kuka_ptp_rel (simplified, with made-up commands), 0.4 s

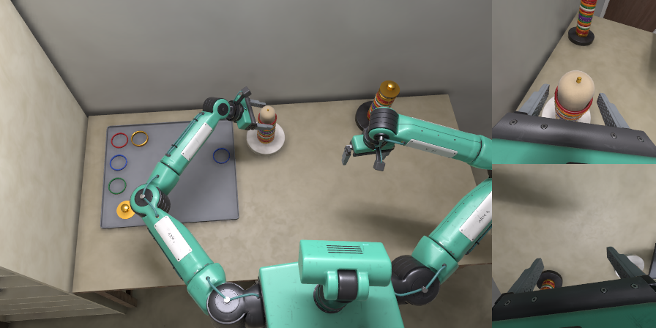R joints 121 52 -95 119 -63 98 -111, 452 -219 1071, 0 0 -100, 0 100 0, 110. L joints 80 32 -76 77 120 -57 128, 717 39 944, 8 -81 -58, -100 -9 0, 84. Torso joints 527. Base. Camera -56 220 2281, 41 -6 -91, -15 -99 0

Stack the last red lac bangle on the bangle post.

L: PTP_REL {A1 -0.60, A2 6.57, A3 2.58, A4 0.88, A5 2.67, A6 -4.78, A7 -3.80}
